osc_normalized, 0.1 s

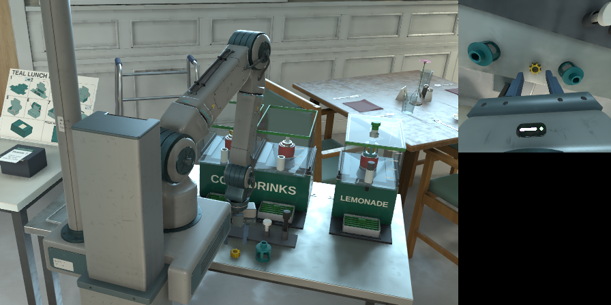R 329 -99 759, 1 1 -100, 37 -93 -1, 46. Base. Camera -857 -427 1620, 87 26 -42, 30 -95 3

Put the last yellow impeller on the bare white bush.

[0.000, 0.000, 0.000, 0.000, 0.000, 0.000, 0.16, 0.000, 0.000, 0.000]
